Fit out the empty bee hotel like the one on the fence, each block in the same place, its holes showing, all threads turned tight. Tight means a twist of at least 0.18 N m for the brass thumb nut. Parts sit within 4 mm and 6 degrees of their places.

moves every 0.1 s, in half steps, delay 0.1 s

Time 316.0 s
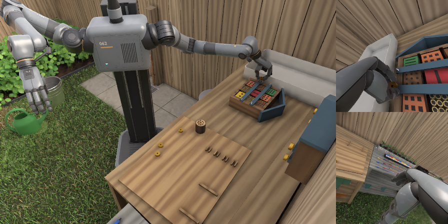C543 R368650431500600500537500407096t517487622i529606623m506607625r482607621e312596531 L623711541500600500402500520016t517471623i525440624m506438624r486457556e518677581

L502500501
L503500504
L501500503
L497500501
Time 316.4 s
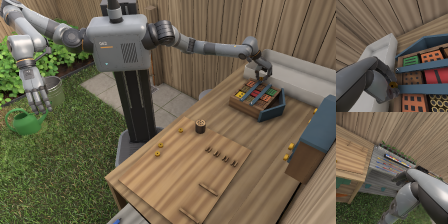C543 R368650431500600500537500407096t517487622i529606623m506607625r482607621e312596531 L624711541500600500402500520016t517471624i525440624m506438624r486457556e518677581

L497502501
L500506500
L501506498
L501508498
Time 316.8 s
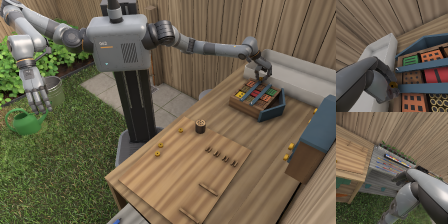C543 R368650432500600500537500407096t517487622i529606623m506607625r482607621e312596531 L623712541500600500402500520016t517471624i525440624m506438624r486457556e518678581

Lt500484496m500506498
L500502500
L500500500
hold
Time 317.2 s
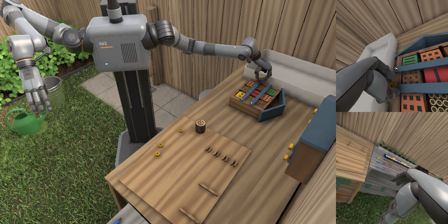C543 R368650431500600500537500407096t517487622i529606623m506607625r482607621e312596531 L623713541500600500402500520016t517471624i525440624m506438624r486457556e518678581

hold
hold
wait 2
L500500500500512500500t503477492i499511496m500510496
L499502502500528500500t503475491i499512496m500511495
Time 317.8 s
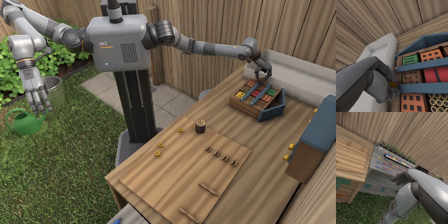C543 R368650431500600500537500407096t517487622i529606623m506607625r482607621e312596531 L623713541500600500403500523016t517471624i525440624m506437624r486457556e518677581

L499502502499556502500t503474490i499514495m500512495
L499502502499582502500
L499502502498594499500t503475491
L499500502498596499500
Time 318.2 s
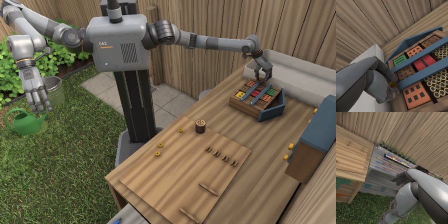C543 R368650432500600500537500407096t517487622i529606623m506607625r482607621e312596531 L623713541500600500428499570015t517470623i525440624m506438624r486457556e523669584

L501500503498596499500
L501500503498596499500
L501498503498598499500
L503498504500594500500
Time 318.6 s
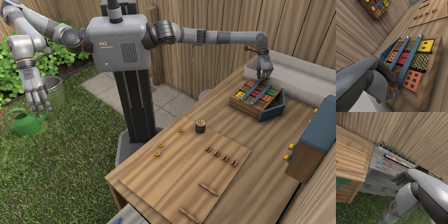C543 R368650431500600500537500407096t517487622i529606623m506607625r482607621e312596531 L622713541500600500491500600015t518470623i525440624m506438624r486457556e537661575

L504498502500578500500
L504498502500560500500
L505498503500554500500
L505496503501544498500
